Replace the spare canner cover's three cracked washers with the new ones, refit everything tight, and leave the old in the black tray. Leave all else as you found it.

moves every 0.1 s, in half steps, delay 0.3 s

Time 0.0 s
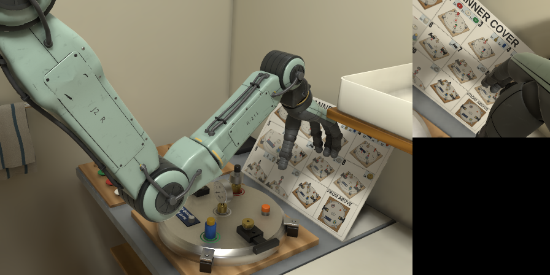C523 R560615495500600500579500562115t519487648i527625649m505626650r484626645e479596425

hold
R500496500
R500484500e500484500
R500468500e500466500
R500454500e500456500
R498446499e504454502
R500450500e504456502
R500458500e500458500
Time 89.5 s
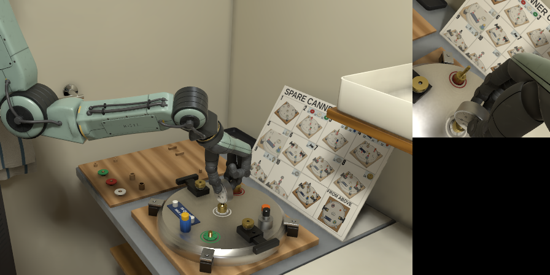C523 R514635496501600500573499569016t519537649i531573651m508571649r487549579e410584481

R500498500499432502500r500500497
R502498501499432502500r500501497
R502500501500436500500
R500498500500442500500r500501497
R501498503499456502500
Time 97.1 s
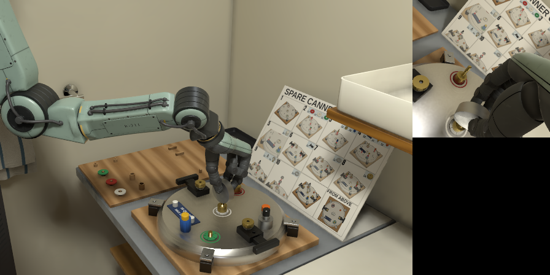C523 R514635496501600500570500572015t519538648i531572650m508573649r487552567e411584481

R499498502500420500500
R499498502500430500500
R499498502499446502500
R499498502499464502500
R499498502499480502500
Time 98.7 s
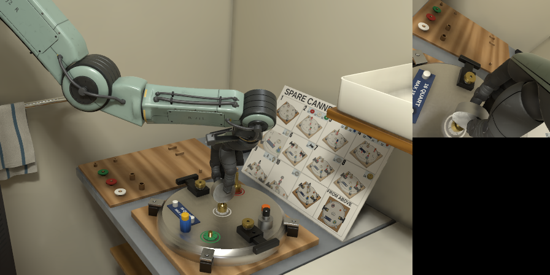C523 R514634497500600500471500596018t520536649i531573651m508573650r487552567e443568478

R499492497500570500500t500493501i500509500m500507501r500498505
R498496499500578500500t500495501r500499506
R498498499500582500500t500498500r500499506
R499502497500582500500i499501500r500499506
R499502497501580498500m500501500r500498505
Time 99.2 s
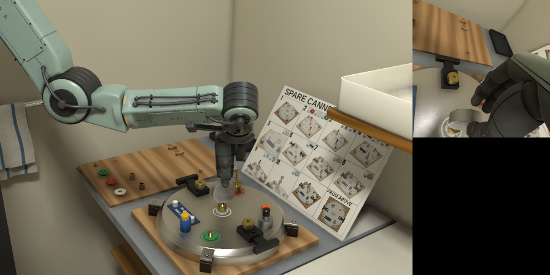C523 R514630497500600500510500599027t519532649i531578650m508579650r487551569e431575478

R498500499499576497500r500498504
R498500499498570499500
R498502499498566499500
R500502500498562499500
R500502500498560499500
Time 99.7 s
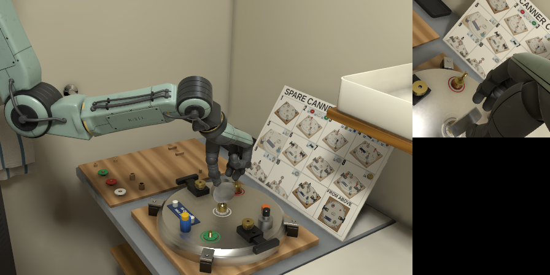C523 R514629496500600500576500565033t519530649i530583650m508582650r487548578e410584482

R498500499499558497500
R498500499498558499500
R497502501500558500500
R499500502500558500500
R500500500500558500500
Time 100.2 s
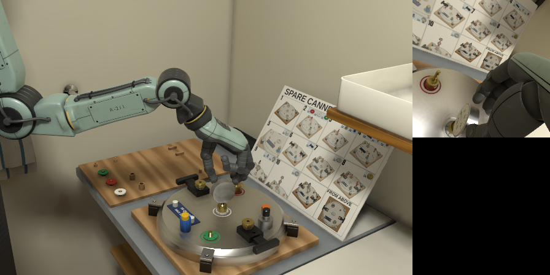C523 R514629496500600500599500511033t519530649i530583650m508582650r487548579e400587485

R500500500499560502500
R497502501499564502500
R499500502498568499500
R499502502499572502500
R498504504499574502500
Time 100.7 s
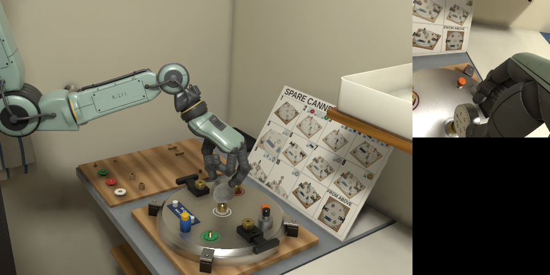C523 R513629495500600501590500456033t519530649i530583650m508582650r487548579e401587488

R498508504499570502500
R499518502499558502500
R499522502499544502500
R499520502501528503500
R500514500502514501500
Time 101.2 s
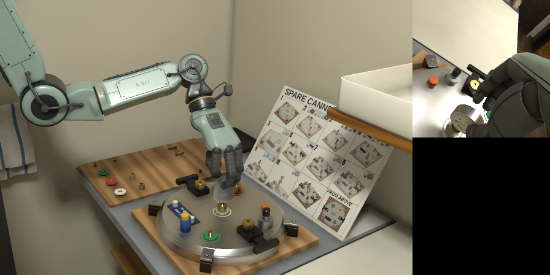C523 R513630496501600500543500410033t519530649i530583650m508582650r487548579e414583495

R498508499
hold
hold
hold
Rt500503500i500496500m500497500
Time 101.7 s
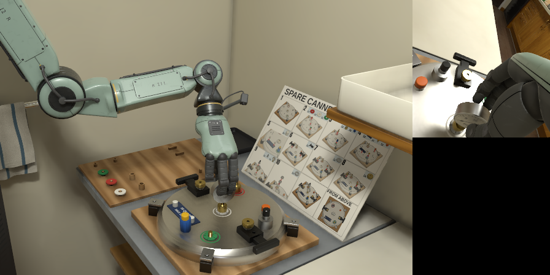C523 R513635496500600500520500402033t519530649i530583650m508582650r487548579e421580498

Rt500505500i500494500m500495500
R500500500500498500500i500494500m500495500
Rt500504500i500494500m500495500
R500500500500498500500t500504500i500494500m500495500
Rt500504500i500494500m500499500
R500500500500494500500t500504500i500499499
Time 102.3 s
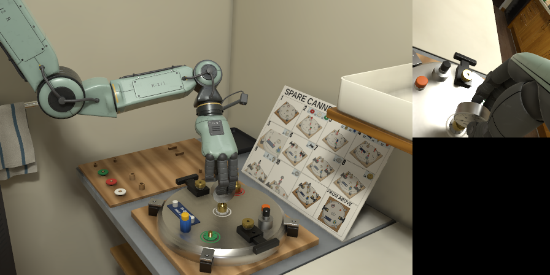C523 R513635496500600500521500402024t519535649i530577650m508578650r487548579e421580498

R499500502500490500500t500503499i500497499m500497499
R500500500500480500500t501509497i499494498m500494498r500501498
R500500500500466500500t501513496i499490497m500491497r500500496
R500500500500450500500t501514496
R500500500500438500500t501514496i498490497r500500497
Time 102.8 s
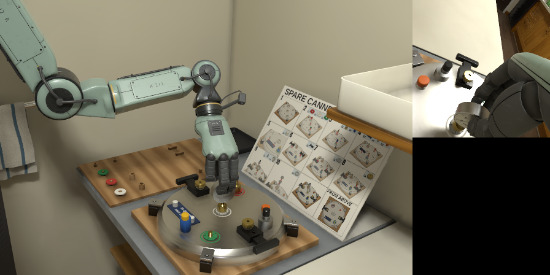C523 R513635496500600500524500403018t520538649i531573650m508576650r487548579e419580497

R500500500500432500500r500500497
R502500501501432498500r500500497
R502500501501432498500i499490497r500501497
R500500500501436498500r500501497
R500500500501440498500
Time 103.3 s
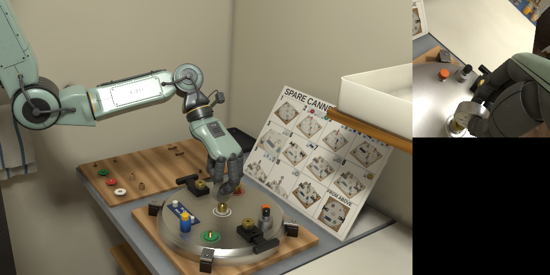C523 R513635496499600500567500426015t520539648i530573650m508573650r487548574e407585492

R502500501500440500500r500501497
R502500501500442500500
R502500501501444498500
R500500500503444499500r500502499
R499500502502444501500
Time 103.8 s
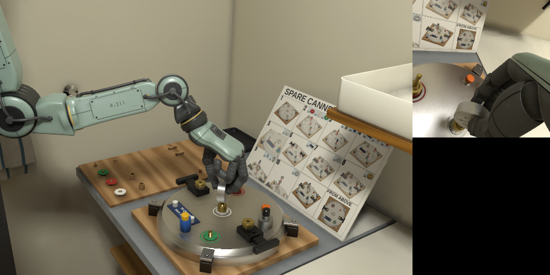C523 R514635495500600499598500478015t520539648i531572650m508573650r487550569e399587487

R501500503500442500500
R501500503500442500500
R499500502500440500500
R501500503500436500500
R501500503500434500500
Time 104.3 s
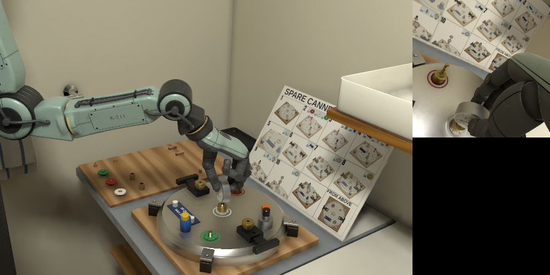C523 R514635496500600500595500531015t520538649i531572650m508573650r487552567e401587484

R501500503500428500500
R501500503499422502500
R501500503499418502500
R499500502501416503500
R499500502502420501500
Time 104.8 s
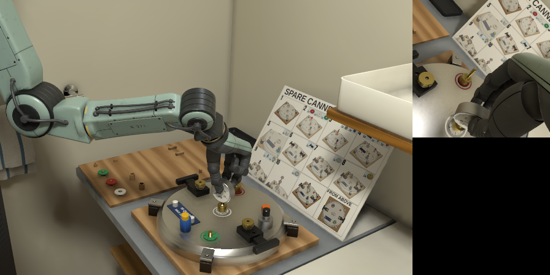C523 R514635496501600500559500581015t519538649i531571650m508573650r487552567e415583480

R499500502500430500500
R499498502500446500500
R499498502499464502500
R499498502499480502500
R500500500500492500500
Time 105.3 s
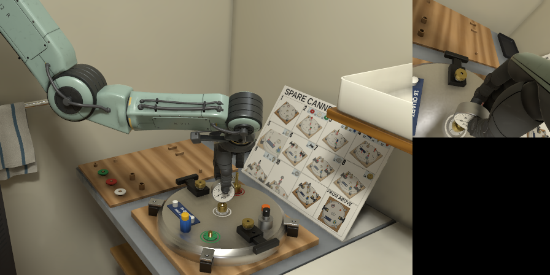C523 R514635497501600500488500599015t520538649i531571650m508573650r487552567e438571477

hold
hold
R499498502t501512497i499494498m500496498
R501496503500502500500t500504499i500498499m500499499
R501490503t500499500i500501500m500501500
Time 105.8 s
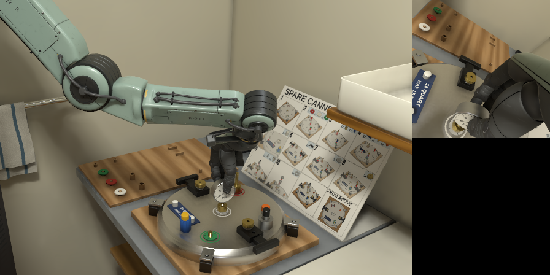C523 R514635497500600501470499595015t520538649i531571650m508573650r487552567e444567478

R499484502500506500500
R500478500500518500500i500501500m500501500
R499476497500534500500t500500499i500502500m500501500
R501482498500554500500t500498500i500503500m500503500
R498492499500570500500t500494500i500508500m500507500r500498503
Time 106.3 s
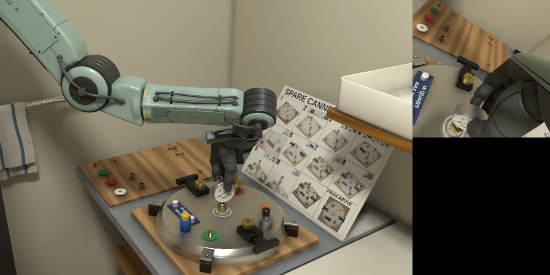C523 R514633497500600500472500596018t520535649i531572650m508574650r487552567e443568478

R498498499500580500500t500494500i500508500m500507500r500499506
R499500497500582500500t500497500r500499506
R499500497498582499500r500499507
R499500497499580497500r500499506
R499502497499576497500r500499505
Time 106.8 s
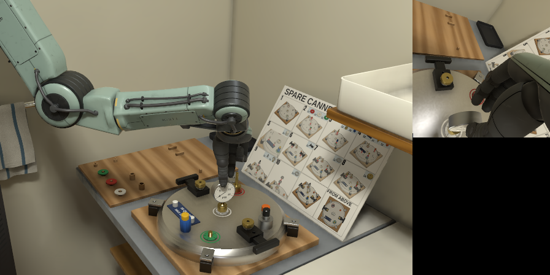C523 R514629497500600500526500597030t520531649i531580650m508580650r487550571e427578478

R498502499501570498500r500499502
R498500499500566500500r500499501
R498500499498562499500
R500502500498560499500
R498502499498560499500
